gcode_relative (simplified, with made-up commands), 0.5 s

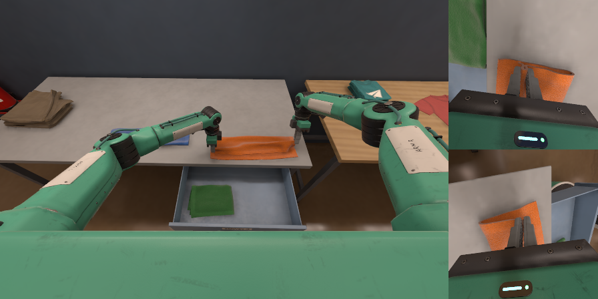R 665 -371 861, -42 -1 -91, -91 0 42, 4. L 641 57 826, -11 1 -99, 99 0 -11, 11. Base. Head 0 54. Camera 130 -1 1540, 58 0 -82, 0 -100 0

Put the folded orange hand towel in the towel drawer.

T1 G91 G1 X-0.3 Y0.2 Z-0.1 A0.0 B0.0 C0.0 S21.8
T2 G91 G1 X0.0 Y0.0 Z0.0 A0.0 B0.0 C0.0 S5.2
